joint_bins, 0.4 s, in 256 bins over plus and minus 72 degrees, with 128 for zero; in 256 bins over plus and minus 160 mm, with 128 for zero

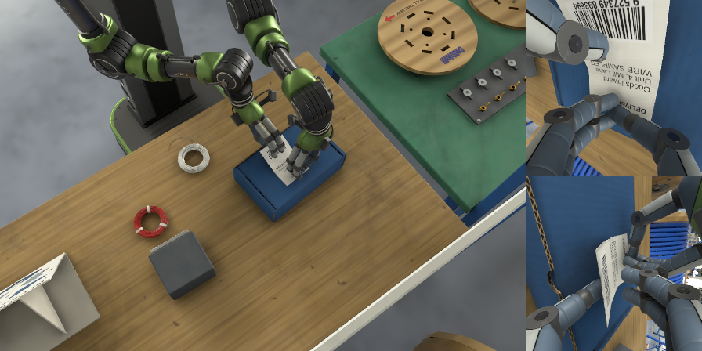R joints -33 11 101 -8 -98 27, 598 30 106, 83 6 -56, 56 4 83, 15, tips 0 -17 145, 12 15 147, -12 16 147. L joints -13 32 73 -13 -101 -75, 679 48 90, 16 -49 -86, 1 87 -49, 0, tips 0 3 143, 12 -4 146, -12 -4 146. Torso joints 615. Base. Camera 1042 -330 1217, -33 24 -91, 59 81 0

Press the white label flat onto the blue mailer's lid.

128 128 128 128 128 128 30 128 128 128 128 128 128 128 128 128 128 130 124 128 130 129 0 128 110 116 128 142 119 128 143 120 128 128 128 128
